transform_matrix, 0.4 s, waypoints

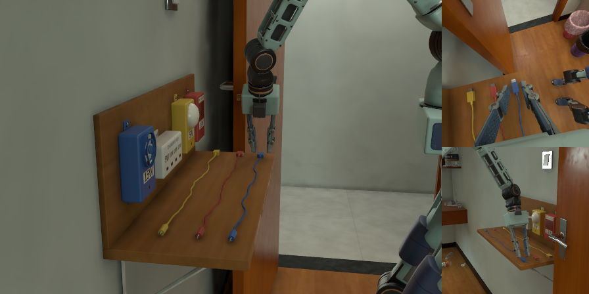R 499 -65 40, 7 -42 -90, -99 -15 -1, 31. Camera 204 1205 368, 30 -92 -25, -95 -31 0
matrix: 0.136 -0.988 0.070 0.499 -0.895 -0.152 -0.420 -0.065 0.426 -0.005 -0.905 0.040; gripper: 0.031

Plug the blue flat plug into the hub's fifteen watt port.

matrix: 0.128 -0.990 0.057 0.501 -0.895 -0.140 -0.423 -0.062 0.427 0.003 -0.904 0.031
